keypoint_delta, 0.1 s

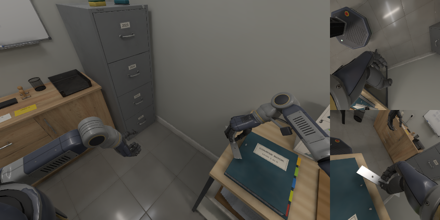R 320 509 372, 0 100 0, -99 0 11, 7, tips 15 37 124, 23 59 125, 7 59 125, -10 43 56, -22 42 51. L -136 493 361, 49 43 76, 17 -90 40, 47, tips 15 -16 124, 21 -78 125, 4 -78 125, -13 -78 122, -28 -80 109. Base. Camera 595, 0 66 75, 100 0 0

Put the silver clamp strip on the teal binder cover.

R511505497490499500505499505t501518493i499491497m499490495r500500500l500500500 L500500500500504497501495501t500500500i500500500m500501500r500500500l500500500 B500500500
